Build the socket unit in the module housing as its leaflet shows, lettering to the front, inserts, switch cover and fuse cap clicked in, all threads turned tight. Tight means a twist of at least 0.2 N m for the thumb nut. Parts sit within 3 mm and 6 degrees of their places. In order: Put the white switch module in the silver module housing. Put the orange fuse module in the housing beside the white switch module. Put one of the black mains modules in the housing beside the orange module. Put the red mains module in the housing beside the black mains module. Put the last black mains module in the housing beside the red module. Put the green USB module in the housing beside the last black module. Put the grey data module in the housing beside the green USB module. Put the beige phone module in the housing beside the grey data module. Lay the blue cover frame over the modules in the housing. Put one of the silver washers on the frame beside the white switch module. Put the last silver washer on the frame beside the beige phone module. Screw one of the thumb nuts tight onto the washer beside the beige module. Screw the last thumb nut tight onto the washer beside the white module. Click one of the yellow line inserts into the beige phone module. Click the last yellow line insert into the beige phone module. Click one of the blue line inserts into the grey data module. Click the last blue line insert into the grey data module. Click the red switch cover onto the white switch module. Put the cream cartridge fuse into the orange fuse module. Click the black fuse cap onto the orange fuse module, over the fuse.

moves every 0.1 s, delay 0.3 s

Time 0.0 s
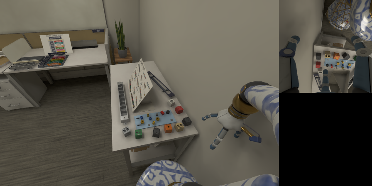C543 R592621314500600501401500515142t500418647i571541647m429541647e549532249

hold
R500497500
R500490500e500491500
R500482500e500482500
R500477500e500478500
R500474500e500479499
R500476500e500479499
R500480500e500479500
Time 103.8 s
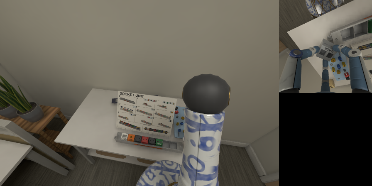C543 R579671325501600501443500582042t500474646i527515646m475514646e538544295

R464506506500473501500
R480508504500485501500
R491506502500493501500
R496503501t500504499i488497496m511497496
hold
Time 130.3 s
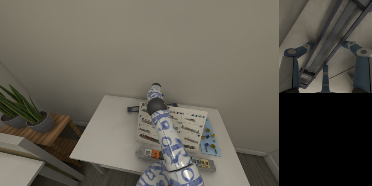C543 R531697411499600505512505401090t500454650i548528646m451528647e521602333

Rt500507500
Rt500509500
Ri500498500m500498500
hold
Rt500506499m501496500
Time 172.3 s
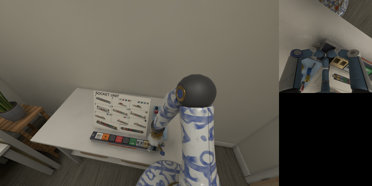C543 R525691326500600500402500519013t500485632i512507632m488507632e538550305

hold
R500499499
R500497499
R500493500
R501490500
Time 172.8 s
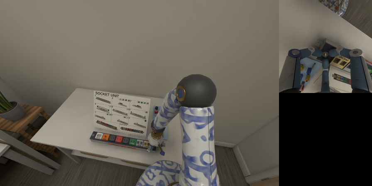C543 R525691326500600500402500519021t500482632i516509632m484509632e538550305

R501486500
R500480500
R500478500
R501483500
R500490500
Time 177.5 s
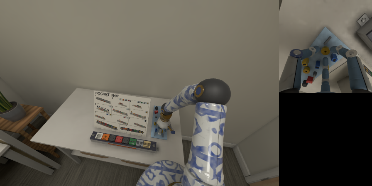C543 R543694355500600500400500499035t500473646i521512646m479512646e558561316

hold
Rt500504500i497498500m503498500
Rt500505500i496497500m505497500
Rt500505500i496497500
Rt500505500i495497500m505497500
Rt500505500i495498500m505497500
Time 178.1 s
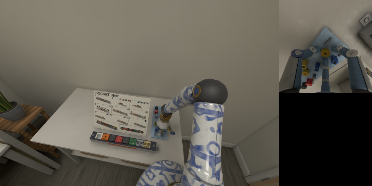C543 R542695355500600500400500499035t500475647i522513647m478513647e557562316

Rt500505500i495498500m505497500
Rt500501499i499499499m502499499
Rt500505497i494496496m507496496
Rt500509495i489493493m512493493
Rt500512495i486492493m514491492
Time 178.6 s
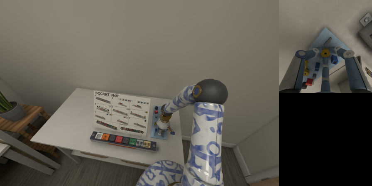C543 R542695355500600500400500499023t500481647i517510647m483510648e557562316

hold
Rt500509496i489494495m511493494
Rt500508497i492495496m509494496
hold
hold
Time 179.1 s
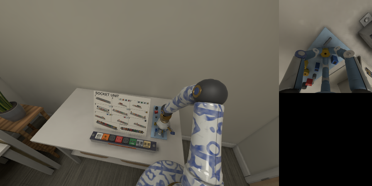C543 R542695355500600500400500499021t500482646i516509646m484509646e557562316

R500497500
R500493500
R500487498500497500500
R499483496500492500500
R495481492500481500500
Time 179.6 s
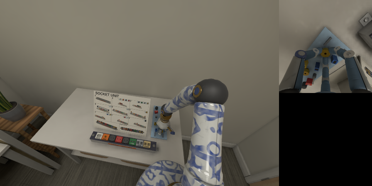C543 R542694355500600500400500499021t500482647i516509646m484509647e557561316

R492481487500470500500
R490484484499462500500
R490488482499457499500t500510496i490493495m512493494
R489491481500455500500t500511495i489492494m513492493
R489492481499455500500i488492494
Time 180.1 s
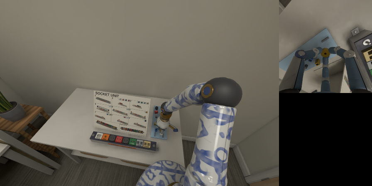C543 R540685350500600501406500465021t500482647i516509646m484509647e559555309

R489492481499455500500m513491493
R488493481499455500500
R488493481499455500500
R489493481499456500500
R489493481499456501500
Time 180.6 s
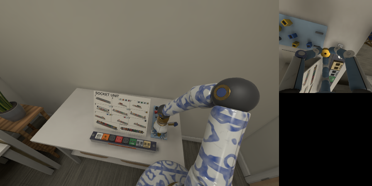C543 R534680340500600500464500407021t500482646i516509646m484509646e563551303

R489494481499456501500
R490496483500459500500
R491499485500465500500
R493503489499475500500
R496506494499486500500
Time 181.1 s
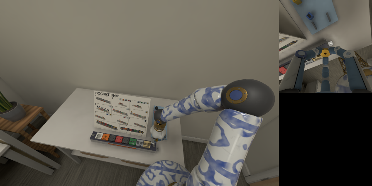C543 R528676330500600500546500411021t500482647i516509646m484509646e567550299

R498505497500493501500t500510495i490493495m510492494
R499502499500497501500t500508496i493494496m508494495
hold
hold
Rm508494496
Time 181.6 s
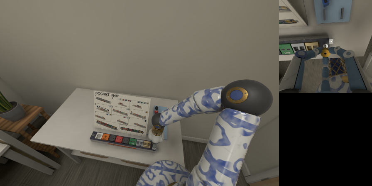C543 R525678325500600500573500432021t500482646i516509646m484509646e568551301

hold
hold
R501505499
R501509499501500500500
R500509499
R499507500t500510496i490494495m510493495
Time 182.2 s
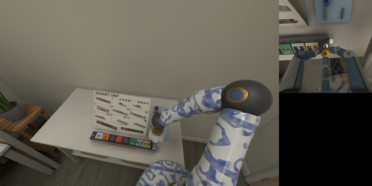C543 R525678326500600500573500432021t500481646i516509646m484509646e568551301

R500506500t500508496i492494496m508494496
R500505500
R500505500
R500504500
R500502500
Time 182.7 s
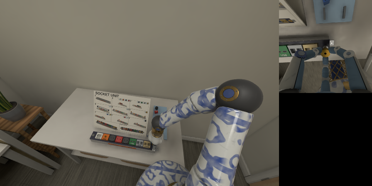C543 R525683325500600501573501432021t500481646i516509646m484509646e567553304

hold
hold
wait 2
R500500500500512500500
R500500500500525500500
R500500500500539500500
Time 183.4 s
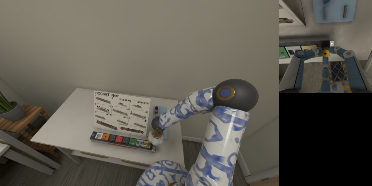C543 R525684325500600501573501432021t500481646i516509646m484509646e566554305

R500501500500550500500t500509497i491495496m508492496
R500500501501555499500t500510496i489494495m509492495
R501500501500556499500t500511495i488493494m511491494
R501501500500556500500t500511495i488492494m512491494
R501500500500556500500
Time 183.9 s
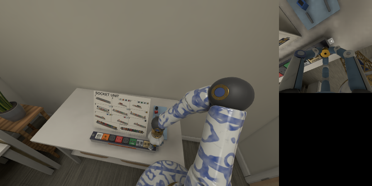C543 R525685325500600501526501404021t500481646i517508646m484509646e561552304

R501500500500557500500
R501501500500556499500m512490493
R502500500500556499500
R502500499500556500500
R502501499500556500500
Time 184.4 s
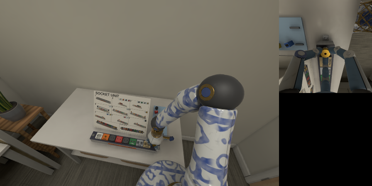C543 R525685326501600500421501438021t500482646i516509646m484509646e549548302

R502501499500556499500
R501500498500556499500
R501500498500556500500
R502501498500556500500
R501501498500555500500
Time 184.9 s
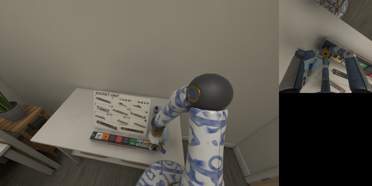C543 R525685326501600499404501528021t500482646i516509646m484509646e543546300

R501501497499556500500
R501501497499556500500
R500501497500556499500
R500501497500556499500
R500501497499556500500
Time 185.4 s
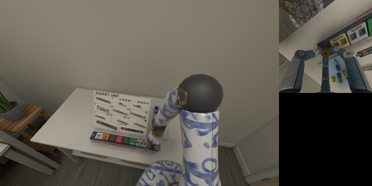C543 R526685326499600499488501599021t500482646i517509646m484509646e535546298

R500501497499555500500i486492493
R500501497500556500500
R499501498500556499500
R499501498499555499500
R499501498500555500500
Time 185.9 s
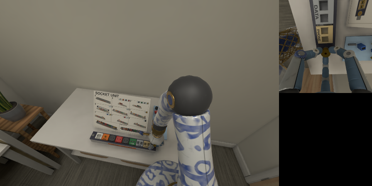C543 R525685325499600500581501559021t500482646i517509646m485509646e527546296

R499501498500556500500
R499501498499557500500
R499501498499556499500
R499501499500556499500
R499501499500555499500i486493493m510491495
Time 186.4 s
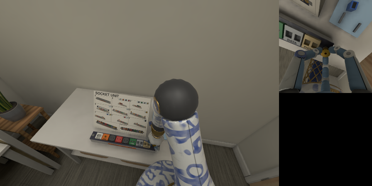C543 R525685326499600501595501468021t500482646i517508646m485509646e520546294

R500501499500556500500
R500501499500556500500
R500501499499553499500
R500501499499542499500m512492493
R500501499499528500500
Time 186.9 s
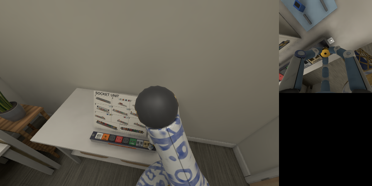C543 R525685326500600502508502400021t500481646i516508646m484508646e508550290

R501501498500514500500e491505499
hold
hold
R500501499499500500500
hold
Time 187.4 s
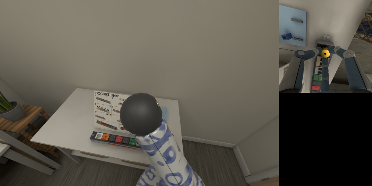C543 R525685326501600501453501412021t500481646i515508646m484508646e501553288

hold
Rt500509497i491495496m509494496
R500501499500498500500t500503499i497498499m503498499
R501501499500496500500t500499500i501500500m499500500
R501501499499494500500t500499500i501501500m499501500
R500501499499485500500t500498500i502501500m499501500
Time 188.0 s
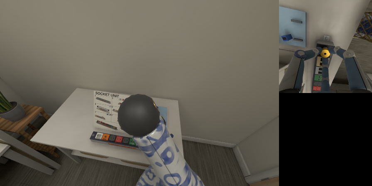C543 R525685326501600501453501412021t500481646i516508646m484508646e501553289

R500501499500474500500t500498500i502501500m499501500
R500500499500460500500t500497500i503501500m498501500
R500500500500449501500t500498499
R500499500500443501500
R501499500500442501500i501501500m498501500
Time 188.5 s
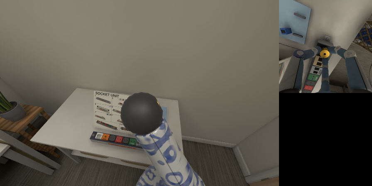C543 R525685326501600500474501403026t500478647i518510646m482509647e503552290

R500499500500442501500m499502500
R500500501500443501500t500500501i501501500m499502500
R500499501500443501500i501501500
R500499500500442500500
R500499500500442500500
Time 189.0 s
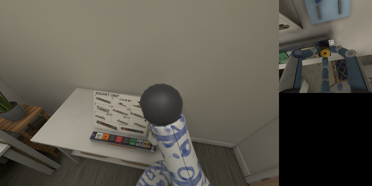C543 R525685325500600501578500437031t500476646i520511646m479511647e516548293

R500500500500442501500
R501500500499443501500
R501500501500443501500
R500499501500443501500
R500499500500442500500
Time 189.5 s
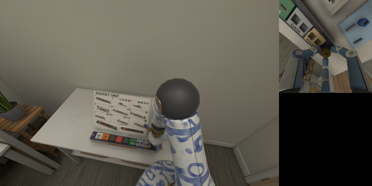C543 R525685325499600500595500530033t500476647i521512646m479512647e524546295

R500500500499442500500
R500500500499443500500
R501500500500443501500
R500500500500443501500
R500500500499443500500
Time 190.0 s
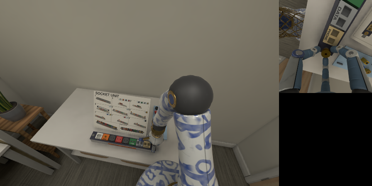C543 R525685326500600499517501599033t500476647i521512646m479512647e531546298

R500499500499443500500
R500499500500443500500
R500500500500443500500
R500500500500443500500
R501500500499442500500
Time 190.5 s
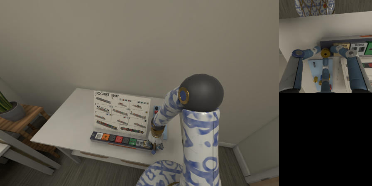C543 R525685326501600498414501552033t500476647i521512646m479512647e540546300

R501500499499442500500
R500500500500443501500
R500500500500443501500
R500500500500443500500
R500499500500443500500
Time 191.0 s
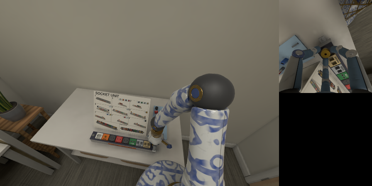C543 R525685326502600499410501457033t500476647i521512646m479512647e546547302

R500499500500445500500
R500500500500457500500
R500500500500472500500
R500500500500486500500
hold
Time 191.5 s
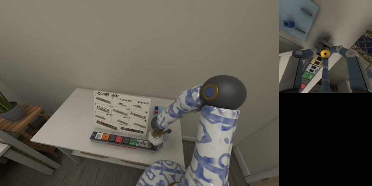C543 R525685325501600501495501400033t500476647i521512646m479512647e555550304

hold
Rt500503500i498499500m502498500
Rt500506500i496498500m504497500
R500500500500502500500m504497500
R500500500500503500500t500506500i496498500m505498500
R500500500500505500500t500501500i496498500m501500500
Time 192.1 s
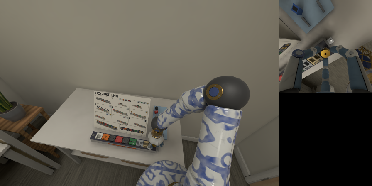C543 R525685326501600501521501402032t500476647i521512646m479512647e558551304

R501500500500509500500i496498500
R501500500500517500500t500506497i495497497m507495496
R500500500500526500500t500511495i491495495m512492494
R500500500500540500500t500512495i490495494m513491493
R500499500500551500500t500512495i489495494
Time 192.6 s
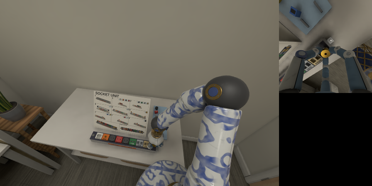C543 R525685326501600501510501400024t500480647i516509647m482511647e556550304

R500499499500556500500t500513494i487494493m514490492
R500499499500557500500t500514494i485493493m515489492
R500499500500557500500i484493492m516489491
R499499500500558499500
R499499500500557499500
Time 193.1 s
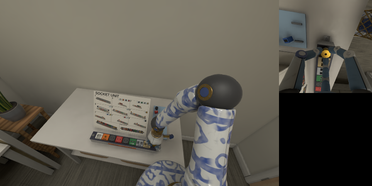C543 R525685326501600500439501421021t500482647i516508646m484510646e550548303

R500499500500557500500
R500499500501557500500
R500499500500557500500
R499499500500557500500
R500499501500557500500
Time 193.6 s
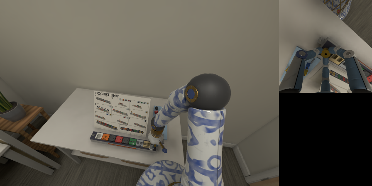C543 R525685326501600499402501517021t500482647i516509646m484510646e542547301

R500499501500557499500t500514493m515488491
R500500501500557499500
R500499501501557500500
R500499500501557500500
R500500500500557500500
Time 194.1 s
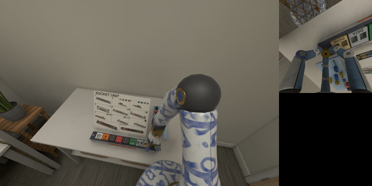C543 R525685326500600498469502595020t500482647i516509646m484509646e535546299

R500500501500557499500
R500499501500557499500
R500499500500557499500m516491491
R501500500500557500500
R500500500501557499500
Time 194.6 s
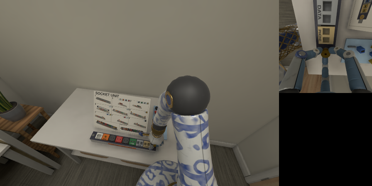C543 R525685326499600499570501572020t500482647i515509646m483508646e528546297

R500500500500557499500
R500500500500557499500
R500500500500557499500i485491491
R500500499500557499500
R500500499500557499500
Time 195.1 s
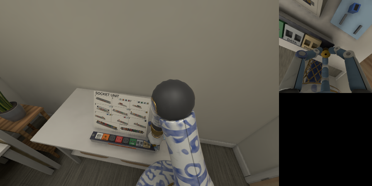C543 R525685326499600500596501472020t500483647i515509646m483509646e519547295

R500500499500557499500
R500500499500556499500
R500500499500554499500
R500500500500543499500
R500500500500528500500
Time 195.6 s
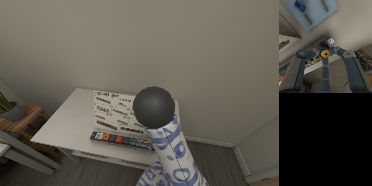C543 R525685326501600501520501402020t500483647i516509646m484509646e508550291

R500500499500514500500
hold
Rt500510496i489494495m510493495
Rt500511495i487493494m512492494
Rt500509496i490495495m510494495
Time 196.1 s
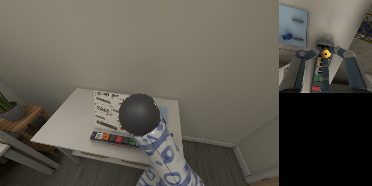C543 R525685326501600501454501411020t500483647i516509646m484509646e501553289

Rt500503499i496498499m504498499
Rt500499500i501500500m500501500
R500500500500498500500i501501500m499501500
R500500500500494500500t500499499i501501499m499501499
R500500500500485500500t500498499i502501499m498501499
R500500500500475500500t500496500i504502500m496502500
R500500500500460501500t500497500i503502500m497502500
